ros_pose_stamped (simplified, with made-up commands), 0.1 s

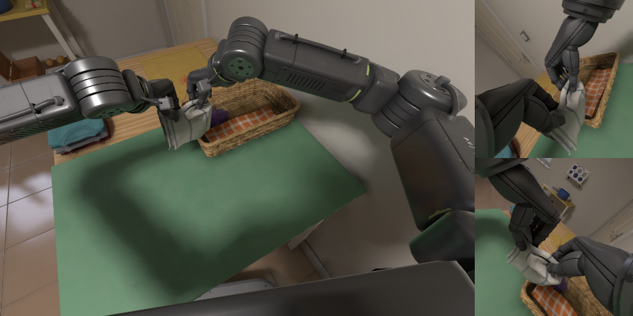R 529 24 1027, -2 16 -99, 82 57 7, 0, tips 13 40 104, 18 54 105, 3 52 106, -10 47 102, -23 48 91. L 515 79 1027, 12 -20 -97, -96 21 -16, 1, tips 14 -23 104, 18 -37 104, 4 -37 105, -11 -38 102, -23 -40 92. Base. Head -8 55. Camera 126 -9 1373, 57 -8 -82, -14 -99 0
right_pose: {position: {x: 0.5292, y: 0.0235, z: 1.0266}, orientation: {x: -0.460, y: -0.884, z: -0.066, w: 0.047}}
right_gripper: {position: 0.0002}
right_thumb: {thumb_x: 0.0133, thumb_y: 0.0404, thumb_z: 0.1044}
right_index: {index_x: 0.0181, index_y: 0.0543, index_z: 0.1055}
right_middle: {middle_x: 0.0034, middle_y: 0.0522, middle_z: 0.1056}
right_ring: {ring_x: -0.0103, ring_y: 0.0467, ring_z: 0.1018}
right_little: {little_x: -0.0229, little_y: 0.0480, little_z: 0.0915}
left_pose: {position: {x: 0.5145, y: 0.0790, z: 1.0267}, orientation: {x: 0.616, y: -0.779, z: 0.116, w: 0.017}}
left_gripper: {position: 0.0015}
left_thumb: {thumb_x: 0.0136, thumb_y: -0.0227, thumb_z: 0.1041}
left_index: {index_x: 0.0179, index_y: -0.0369, index_z: 0.1037}
left_middle: {middle_x: 0.0043, middle_y: -0.0367, middle_z: 0.1050}
left_ring: {ring_x: -0.0107, ring_y: -0.0378, ring_z: 0.1020}
left_little: {little_x: -0.0227, little_y: -0.0400, little_z: 0.0921}
base: {forward: 0.0000, left: 0.0000, turn_left: 0.000}
head: {pan: -0.139, tilt: 0.958}

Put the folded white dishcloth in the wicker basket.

right_pose: {position: {x: 0.5824, y: 0.0051, z: 1.0347}, orientation: {x: -0.469, y: -0.879, z: -0.086, w: 0.016}}
right_gripper: {position: 0.0000}
right_thumb: {thumb_x: 0.0141, thumb_y: 0.0507, thumb_z: 0.1004}
right_index: {index_x: 0.0174, index_y: 0.0473, index_z: 0.1035}
right_middle: {middle_x: 0.0038, middle_y: 0.0466, middle_z: 0.1035}
right_ring: {ring_x: -0.0102, ring_y: 0.0464, ring_z: 0.1017}
right_little: {little_x: -0.0228, little_y: 0.0480, little_z: 0.0915}
left_pose: {position: {x: 0.5691, y: 0.0618, z: 1.0345}, orientation: {x: 0.601, y: -0.785, z: 0.149, w: 0.004}}
left_gripper: {position: 0.0000}
left_thumb: {thumb_x: 0.0136, thumb_y: -0.0316, thumb_z: 0.1019}
left_index: {index_x: 0.0168, index_y: -0.0315, index_z: 0.1017}
left_middle: {middle_x: 0.0043, middle_y: -0.0345, middle_z: 0.1038}
left_ring: {ring_x: -0.0108, ring_y: -0.0384, ring_z: 0.1023}
left_little: {little_x: -0.0226, little_y: -0.0400, little_z: 0.0921}
base: {forward: -0.0002, left: 0.0000, turn_left: 0.000}
